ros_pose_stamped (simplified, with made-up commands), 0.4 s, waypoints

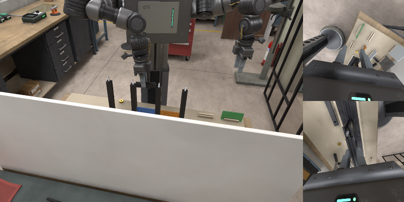R 457 -81 1130, 3 10 -99, -97 24 0, 19. L 408 380 1185, 0 0 -100, 100 0 0, 40. Base. Camera 1350 -84 1722, -79 3 -62, 3 100 1
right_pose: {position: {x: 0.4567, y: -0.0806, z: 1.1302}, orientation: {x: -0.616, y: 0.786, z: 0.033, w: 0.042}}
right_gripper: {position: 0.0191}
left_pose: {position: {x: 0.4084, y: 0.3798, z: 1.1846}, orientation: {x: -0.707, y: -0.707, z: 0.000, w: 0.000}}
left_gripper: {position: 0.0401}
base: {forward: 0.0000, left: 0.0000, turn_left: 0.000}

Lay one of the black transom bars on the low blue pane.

right_pose: {position: {x: 0.4573, y: -0.0764, z: 1.0461}, orientation: {x: -0.617, y: 0.787, z: -0.011, w: 0.007}}
right_gripper: {position: 0.0003}
left_pose: {position: {x: 0.4086, y: 0.3804, z: 1.1843}, orientation: {x: -0.707, y: -0.707, z: 0.000, w: 0.000}}
